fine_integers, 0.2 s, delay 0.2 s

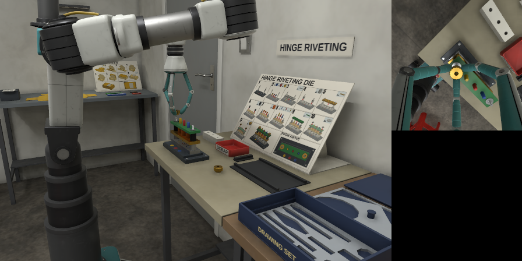R 398 47 139, 0 0 -100, 35 -94 0, 22, tips 0 -18 198, 15 8 198, -15 8 198. Base. Camera 28 -931 356, 40 88 -27, 91 -42 0
39839,4689,13900,-30890,-5520,-49,2213,0,-1820,19823,1494,823,19809,-1498,830,19792,0,0,0

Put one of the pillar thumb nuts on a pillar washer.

39832,4598,13296,-30893,-5517,-51,726,0,-1075,19611,627,244,19501,-641,316,19495,0,16,-1
